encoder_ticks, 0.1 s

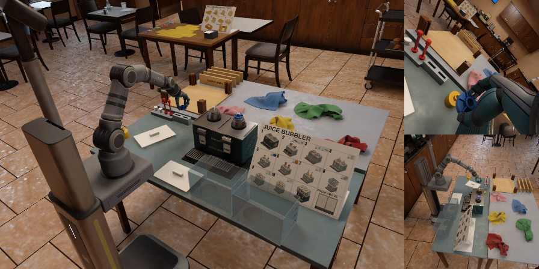R joints -10 29 -1 95 -14 19 20, 594 76 210, 0 0 -100, 100 0 0, 39, tips 13 13 104, 18 65 106, 3 65 105. Torso joints 574. Base. Camera -487 -956 1005, 64 53 -55, 60 -79 -7
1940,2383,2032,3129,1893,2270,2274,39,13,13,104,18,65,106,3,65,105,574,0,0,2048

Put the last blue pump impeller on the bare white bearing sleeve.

2107,2372,2125,3086,1961,2320,2113,25,13,19,104,18,61,105,3,62,104,574,0,0,2048
